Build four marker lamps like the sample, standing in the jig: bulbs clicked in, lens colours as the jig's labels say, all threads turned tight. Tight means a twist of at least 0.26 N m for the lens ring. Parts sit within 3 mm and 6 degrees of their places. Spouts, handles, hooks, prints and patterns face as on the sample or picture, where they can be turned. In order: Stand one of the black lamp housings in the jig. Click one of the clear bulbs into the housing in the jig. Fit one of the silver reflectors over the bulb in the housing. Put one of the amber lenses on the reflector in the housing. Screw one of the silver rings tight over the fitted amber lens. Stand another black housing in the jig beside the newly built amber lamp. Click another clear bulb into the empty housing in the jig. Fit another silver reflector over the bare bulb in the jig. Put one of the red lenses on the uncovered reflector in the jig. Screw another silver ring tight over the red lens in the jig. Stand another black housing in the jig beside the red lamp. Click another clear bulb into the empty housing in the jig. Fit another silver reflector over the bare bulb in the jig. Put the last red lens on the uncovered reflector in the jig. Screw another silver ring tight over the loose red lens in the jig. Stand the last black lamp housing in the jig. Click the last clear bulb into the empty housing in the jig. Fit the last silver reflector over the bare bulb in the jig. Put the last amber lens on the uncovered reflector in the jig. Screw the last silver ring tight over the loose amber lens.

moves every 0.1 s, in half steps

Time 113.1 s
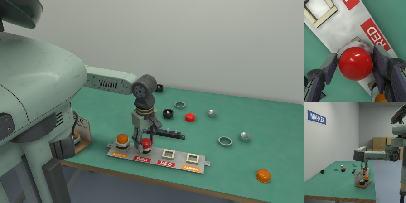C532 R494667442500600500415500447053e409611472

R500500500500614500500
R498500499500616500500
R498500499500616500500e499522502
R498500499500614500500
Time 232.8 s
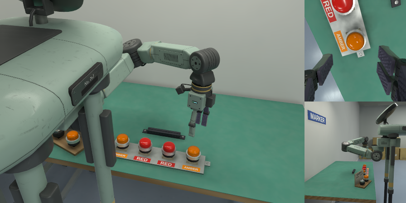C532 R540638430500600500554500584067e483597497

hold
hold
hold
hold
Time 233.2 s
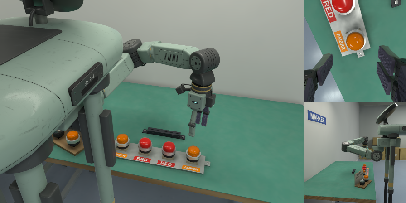C532 R540638430500600500554500584067e483597497

done
